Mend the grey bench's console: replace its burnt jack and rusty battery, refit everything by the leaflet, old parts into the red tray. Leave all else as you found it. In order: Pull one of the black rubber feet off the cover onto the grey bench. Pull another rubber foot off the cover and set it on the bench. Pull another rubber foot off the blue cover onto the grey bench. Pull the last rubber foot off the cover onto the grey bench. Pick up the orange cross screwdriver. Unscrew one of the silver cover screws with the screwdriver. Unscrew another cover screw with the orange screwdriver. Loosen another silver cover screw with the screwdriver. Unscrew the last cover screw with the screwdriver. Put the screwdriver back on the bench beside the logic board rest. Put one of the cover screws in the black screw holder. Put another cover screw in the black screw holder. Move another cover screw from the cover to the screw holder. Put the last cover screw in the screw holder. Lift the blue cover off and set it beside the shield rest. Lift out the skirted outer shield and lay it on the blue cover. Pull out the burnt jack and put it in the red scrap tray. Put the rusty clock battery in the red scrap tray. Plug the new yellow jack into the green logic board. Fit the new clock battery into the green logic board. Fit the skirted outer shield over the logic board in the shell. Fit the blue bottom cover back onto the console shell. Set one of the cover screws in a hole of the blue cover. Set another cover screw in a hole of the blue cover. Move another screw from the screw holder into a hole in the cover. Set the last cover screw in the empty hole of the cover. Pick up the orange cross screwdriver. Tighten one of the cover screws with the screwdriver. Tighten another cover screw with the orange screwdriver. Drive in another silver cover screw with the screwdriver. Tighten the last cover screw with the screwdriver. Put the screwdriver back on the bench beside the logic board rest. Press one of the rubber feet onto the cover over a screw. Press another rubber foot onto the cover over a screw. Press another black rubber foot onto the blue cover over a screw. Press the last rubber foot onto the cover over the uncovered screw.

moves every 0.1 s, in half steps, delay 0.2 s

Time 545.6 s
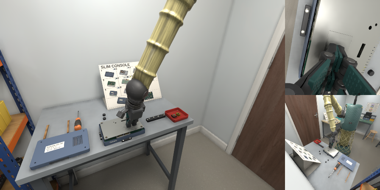C526 R484603384485594531460466585000e550443371

R491488457526500511500e497516510
R487492448533500515500
R482494448530498516500
R484504453518498509500
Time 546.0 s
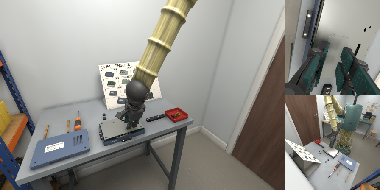C526 R483600378480588542462453580023e548444372

R488512462
R494510481
R498504495
hold
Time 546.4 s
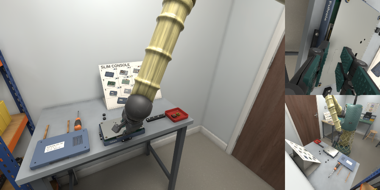C526 R480601369475582552464443574023e542448371

hold
R483498482509500505507
R461496463518502509500
R438496447520500509500
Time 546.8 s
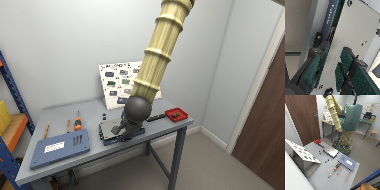C526 R480601369475582552464442573023e540449370

R424496439519500508500
R413498433516500508500
R407500432516500508500
R403502435516500508500
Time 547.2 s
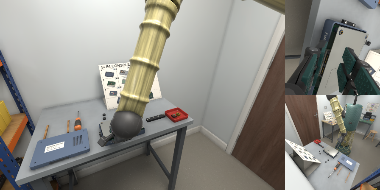C526 R466600357470572563469430565030e522454359

R401502439514500508500
R399502442514500507500
R399504447514500508500
R406506455516498508500
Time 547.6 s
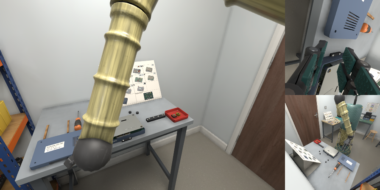C526 R445600344467563571473422557030e503461344

R416510462516498508500
R431512472518500509500
R449516482518500509500e460550461
R472510489512498507500e479536484
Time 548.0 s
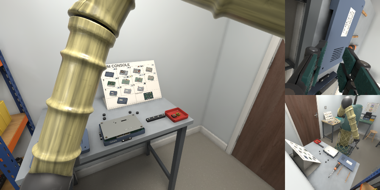C526 R426602334464552577478415547030e491471330

R492504498
hold
R504500502500500500500
R499504502502500501490
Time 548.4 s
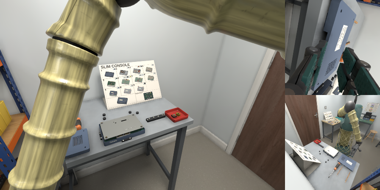C526 R420604332462545581481411541030e488475328

R498520508519500508500e486552506
R497536514531500514500e479594514
R496534516527500512500e484590514
R494518515516500508500e496552516
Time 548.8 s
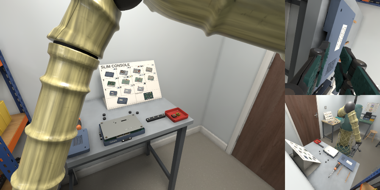C526 R420607333461537584484407533020e486485329

R495504513e501524512
R495504513e502508508
R493504512502498501500e501504503
R494504511
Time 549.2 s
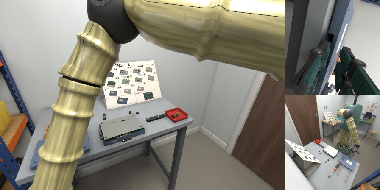C526 R419610337459526588489404524020e485493331

hold
hold
hold
R500492500
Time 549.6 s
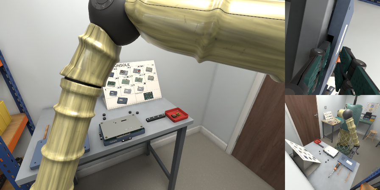C526 R418611339459525587489403523020e485493332

R499484502
R498476504
R497472505500500500496
R497472505
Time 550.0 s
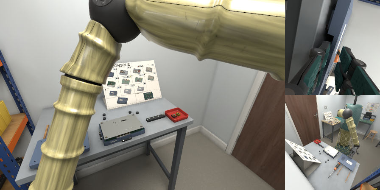C526 R418608339459526587489403523020e486491332

R497476505500500500481
R497484505
hold
hold
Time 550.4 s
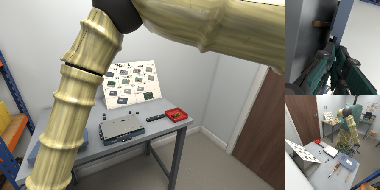C526 R417603340458526587489403523006e487486333

hold
R500502500
R500500500
R500496500
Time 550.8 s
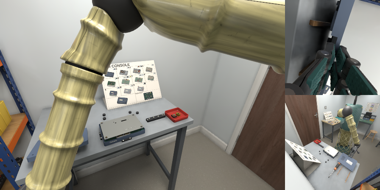C526 R417603340458525587490403523005e487487333

R500488500
R500478500
R503472499
R513462505502500501500
